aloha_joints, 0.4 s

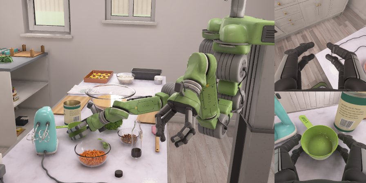R joints -42 38 19 35 107 75 -43, 710 136 938, 82 -21 -53, -25 -97 0, 94, tips 19 -57 147, 18 53 147, -18 52 147, -18 -54 146. L joints 60 -24 82 95 127 139 -143, 304 580 1154, 36 61 -71, 86 -50 0, 31, tips 18 24 147, 18 -23 147, -18 -24 147, -18 23 147. Torso joints 702. Base. Camera 328 1319 1519, 9 -95 -30, -99 -10 3
[1.043, -0.416, 1.431, 1.662, 2.218, 2.422, -2.492, 0.25, 0.018, 0.024, 0.147, 0.018, -0.023, 0.147, -0.018, -0.024, 0.147, -0.018, 0.023, 0.147, -0.738, 0.663, 0.338, 0.615, 1.869, 1.311, -0.743, 0.74, 0.019, -0.057, 0.147, 0.018, 0.053, 0.147, -0.018, 0.052, 0.147, -0.018, -0.054, 0.146, 0.702, 0.000, 0.000, 0.000]

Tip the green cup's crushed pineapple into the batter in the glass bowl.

[1.044, -0.417, 1.432, 1.663, 2.218, 2.422, -2.492, 0.24, 0.018, 0.024, 0.147, 0.018, -0.023, 0.147, -0.018, -0.024, 0.147, -0.018, 0.024, 0.147, -0.739, 0.644, 0.384, 0.637, 1.872, 1.350, -0.797, 0.86, 0.019, -0.063, 0.147, 0.018, 0.062, 0.147, -0.018, 0.062, 0.146, -0.018, -0.062, 0.146, 0.702, 0.000, 0.000, 0.000]
